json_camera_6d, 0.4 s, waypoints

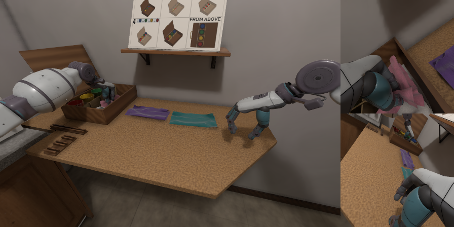R 269 67 503, 0 85 53, -80 -32 51, 40, tips 21 28 153, 30 88 155, 6 88 154. L -373 -70 851, -1 84 54, -24 52 -82, 0, tips 20 -44 155, 29 -62 155, 6 -60 155. Base. Head 10 32. Camera 1328, 0 -85 -52
{"right": {"position": [0.269, 0.067, 0.503], "rotation": [-0.604, 0.420, -0.677, -0.797, -0.318, 0.514], "gripper": 0.040, "thumb": [0.021, 0.028, 0.153], "index": [0.030, 0.088, 0.155], "middle": [0.006, 0.088, 0.154]}, "left": {"position": [-0.373, -0.070, 0.851], "rotation": [0.971, 0.141, -0.195, -0.240, 0.519, -0.820], "gripper": 0.000, "thumb": [0.020, -0.044, 0.155], "index": [0.029, -0.062, 0.155], "middle": [0.006, -0.060, 0.155]}, "base": [0.000, 0.000, 0.000], "head": [0.170, 0.551]}

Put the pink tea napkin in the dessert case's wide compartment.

{"right": {"position": [0.269, 0.068, 0.504], "rotation": [-0.604, 0.420, -0.677, -0.797, -0.318, 0.514], "gripper": 0.040, "thumb": [0.021, 0.028, 0.153], "index": [0.030, 0.088, 0.154], "middle": [0.006, 0.088, 0.154]}, "left": {"position": [-0.373, -0.065, 0.857], "rotation": [0.971, 0.140, -0.196, -0.241, 0.518, -0.821], "gripper": 0.000, "thumb": [0.023, -0.064, 0.148], "index": [0.029, -0.051, 0.151], "middle": [0.007, -0.056, 0.153]}, "base": [0.000, 0.000, 0.000], "head": [0.168, 0.550]}
